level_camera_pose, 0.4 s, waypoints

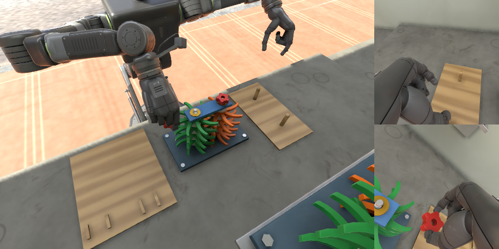R -54 416 321, 0 100 0, 47 0 -88, 19, tips 15 23 124, 15 69 125, 6 45 63, -10 43 56, -22 42 51. L 318 392 637, -23 87 -45, -89 0 46, 33, tips 15 -14 124, 15 -80 125, 7 -43 74, -10 -40 66, -21 -39 60. Base. Camera 626, -1 80 60, 100 1 0
R486604330500600500547500412019t500500500i500500500m500500500r500500500l500500500 L579598409477587455411500546033t500500500i500500500m500500500r500500500l500500500 B500500500

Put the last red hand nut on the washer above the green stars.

R500600340500600500555500416004t502520495i503479494l501500500 Lt500499500
